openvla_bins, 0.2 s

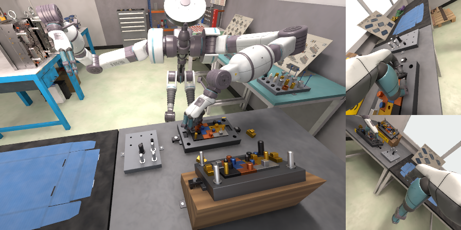R -524 -257 818, 1 77 64, 43 57 -70, 119, tips 21 -14 152, 30 130 154, 6 130 155. L 98 58 757, 1 78 62, 74 -42 52, 10, tips 24 -37 133, 26 -80 135, 8 -54 93. Base. Camera 573, -1 -77 -64

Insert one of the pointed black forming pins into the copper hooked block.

128 128 128 128 128 128 255 128 128 128 128 128 128 128 128 128 128 128 128 128 128 128 18 128 127 128 128 129 128 128 128 128 128 128 128
